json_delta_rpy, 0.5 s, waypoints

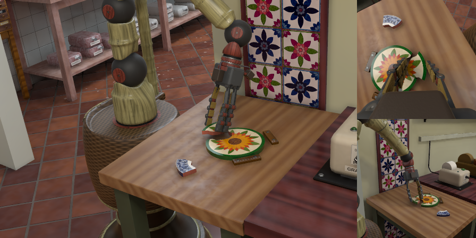R 441 -101 47, -11 -42 -90, -91 41 -8, 58. Camera 1159 -1256 740, -54 72 -44, 83 55 -11

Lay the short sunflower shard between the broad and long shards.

{"arm": {"position": {"x": -0.2, "y": -2.3, "z": -1.2}, "grip": 0.41}}
